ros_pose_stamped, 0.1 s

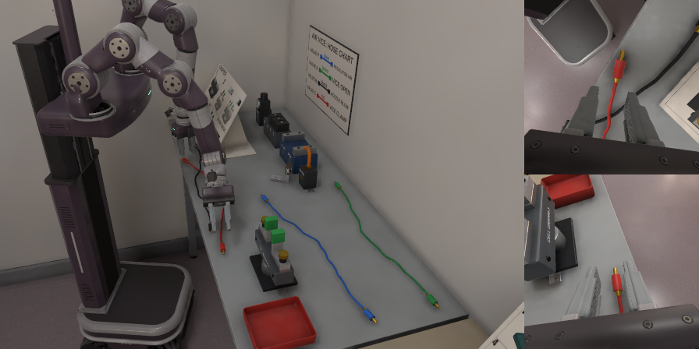R 458 -350 75, 19 -77 -61, -97 -23 -1, 32. L 255 116 69, -2 2 -100, 73 69 0, 35. Base. Camera 632 -1367 897, -5 85 -53, 100 6 2
right_pose: {position: {x: 0.4583, y: -0.3502, z: 0.0747}, orientation: {x: 0.703, y: -0.559, z: 0.350, w: 0.268}}
right_gripper: {position: 0.0321}
left_pose: {position: {x: 0.2555, y: 0.1163, z: 0.0694}, orientation: {x: -0.395, y: -0.919, z: -0.006, w: 0.015}}
left_gripper: {position: 0.0351}
base: {forward: 0.0000, left: 0.0000, turn_left: 0.000}

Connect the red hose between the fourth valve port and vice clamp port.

right_pose: {position: {x: 0.4586, y: -0.3497, z: 0.0712}, orientation: {x: 0.703, y: -0.558, z: 0.350, w: 0.269}}
left_pose: {position: {x: 0.2550, y: 0.1185, z: 0.0660}, orientation: {x: -0.395, y: -0.919, z: -0.006, w: 0.015}}
